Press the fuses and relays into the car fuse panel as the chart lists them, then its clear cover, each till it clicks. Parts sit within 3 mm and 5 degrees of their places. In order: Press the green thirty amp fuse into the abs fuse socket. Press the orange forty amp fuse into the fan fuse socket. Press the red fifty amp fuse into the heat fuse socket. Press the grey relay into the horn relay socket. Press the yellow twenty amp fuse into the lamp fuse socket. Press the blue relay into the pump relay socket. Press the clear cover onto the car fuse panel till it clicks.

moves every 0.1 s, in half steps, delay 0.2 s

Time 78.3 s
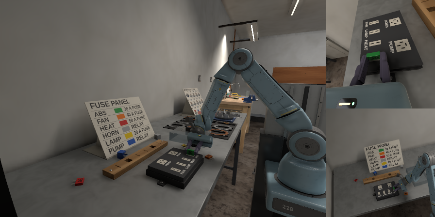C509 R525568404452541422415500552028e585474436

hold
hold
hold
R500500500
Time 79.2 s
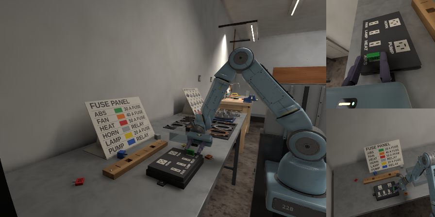C509 R525566405452541422415499552041e585473436

R506486502542502473500
R508490506550506468500
R511492509550510468500
R514494512545516468500
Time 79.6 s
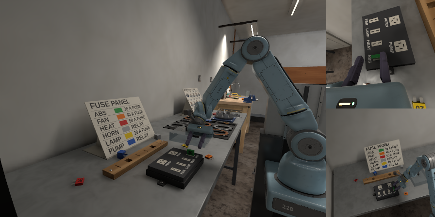C509 R526561405459564434415500553041e592465424

R517494511541520470500
R519496515536524471500
R521498519534530470500
R524500518531534470500
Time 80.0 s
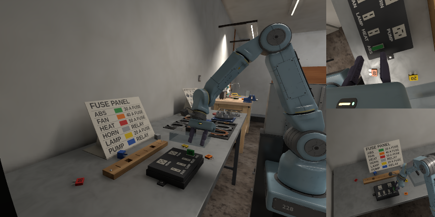C509 R530559408473590467424500565041e600457405

R527502518527538470500
R530504520524544468500
R531508523520550466500
R532510524517558463500e473512480
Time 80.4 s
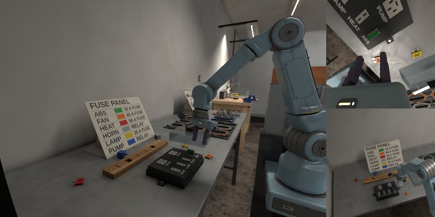C509 R536559413489599493445500583041e601456397

R531512523513560466500
R530512524509560468500
R527516520505562467500
R524518518499564468500
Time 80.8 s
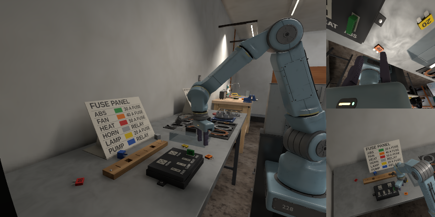C509 R542561417511599502480500598041e596459394

R522518514496564473500
R518520512495564475500
R515524510491560477500e454526522
R511528509489556481500e460526528
